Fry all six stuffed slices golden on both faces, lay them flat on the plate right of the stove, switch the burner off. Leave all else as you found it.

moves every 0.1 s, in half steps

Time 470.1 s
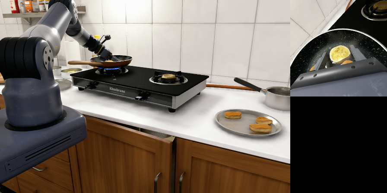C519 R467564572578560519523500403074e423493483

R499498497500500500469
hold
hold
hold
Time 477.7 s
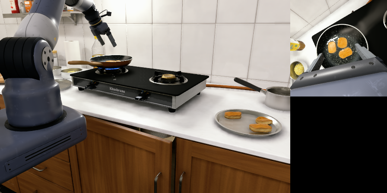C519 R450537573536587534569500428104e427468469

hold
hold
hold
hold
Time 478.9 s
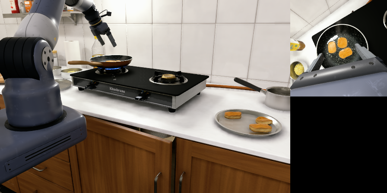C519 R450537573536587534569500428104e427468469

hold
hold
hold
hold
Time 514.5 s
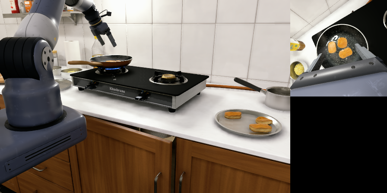C519 R450537573536587534569500428104e427468469

hold
hold
hold
hold
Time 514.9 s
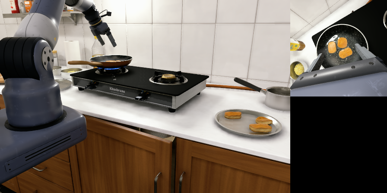C519 R450537573536587534569500428104e427468469

hold
hold
hold
hold
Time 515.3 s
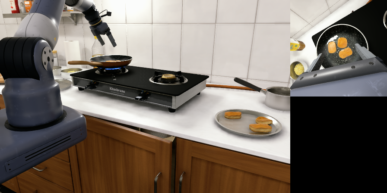C519 R450537573536587534569500428104e427468469

hold
hold
hold
hold
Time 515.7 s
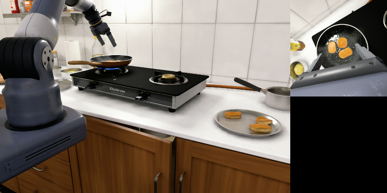C519 R450537573536587534569500428104e427468469

hold
hold
hold
hold
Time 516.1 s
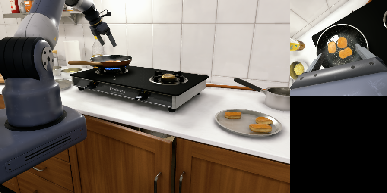C519 R450537573536587534569500428104e427468469

hold
hold
hold
hold
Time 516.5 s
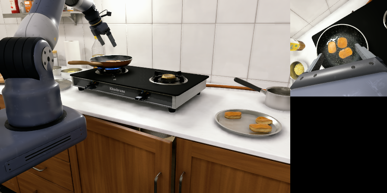C519 R450537573536587534569500428104e427468469

hold
hold
hold
hold
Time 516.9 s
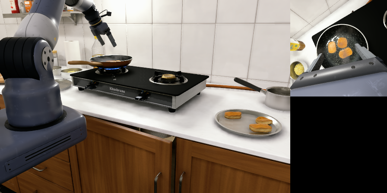C519 R450537573536587534569500428104e427468469

hold
hold
hold
hold
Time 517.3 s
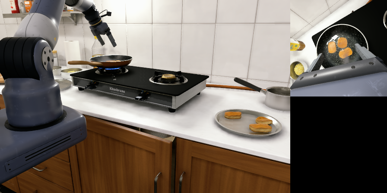C519 R450537573536587534569500428104e427468469

hold
hold
hold
hold
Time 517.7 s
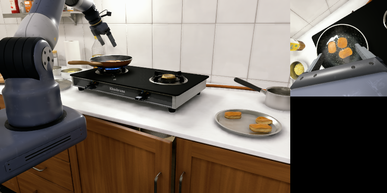C519 R450537573536587534569500428104e427468469

hold
hold
hold
hold
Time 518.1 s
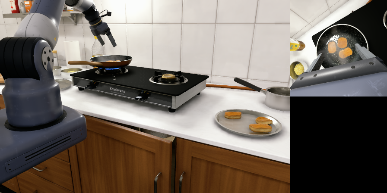C519 R450537573536587534569500428104e427468469

hold
hold
R501508494498500504477
R501520489494500508500
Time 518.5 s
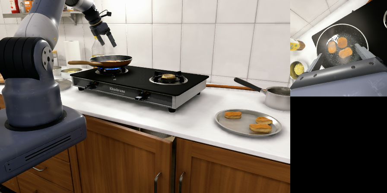C519 R450538572535587534569500428099e427468469

R503534486489500512500
R504546484484500517500
R505552482482500517500
R505550482483500518500
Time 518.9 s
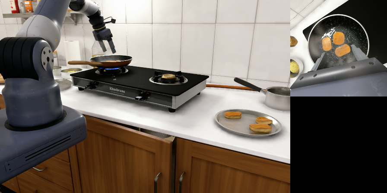C519 R451548569525594523569500428081e430473472

R503536486488500514500
R501524489491500509500
R499512493495500504500
R500502496499500502500
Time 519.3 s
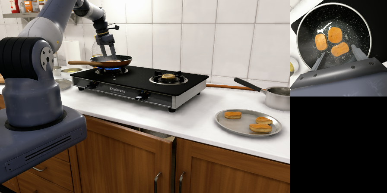C519 R451555568518597516569500428081e433478475

hold
hold
hold
hold
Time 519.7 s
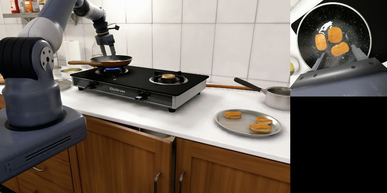C519 R451554568518597517569500428081e433477475

hold
R502504496
R502514496
R502524496
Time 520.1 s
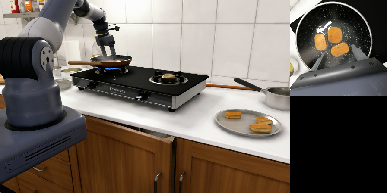C519 R452556568518597517569500428081e433478475

R502532496
R501534498
R501532498
R501522498
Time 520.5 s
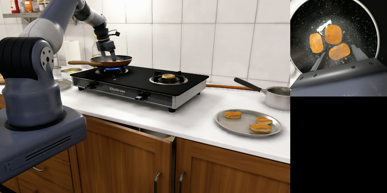C519 R452563568518597517569500428081e433480476

R500512496
R500504496
R501500498
hold
